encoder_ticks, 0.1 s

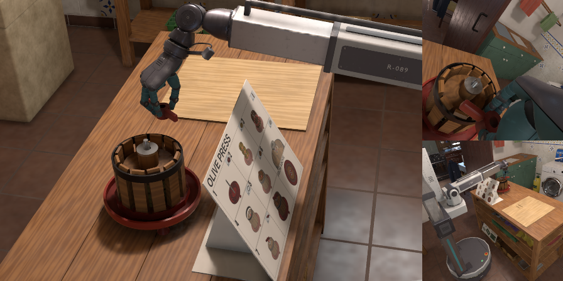R joints 1 97 206 28 -74 -52, 791 87 238, 0 -1 -100, 66 76 -1, 26, tips 16 25 122, 24 64 123, 7 68 123, -8 29 64, -17 30 57. Torso joints 712. Base. Camera 286 1400 1137, 23 -78 -58, -97 -25 -5
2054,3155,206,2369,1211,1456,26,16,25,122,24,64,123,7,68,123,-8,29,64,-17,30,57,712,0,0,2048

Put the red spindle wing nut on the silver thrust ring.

2005,3165,225,2370,1205,1466,11,18,45,115,22,53,120,6,59,119,-8,29,63,-16,30,57,712,0,0,2048
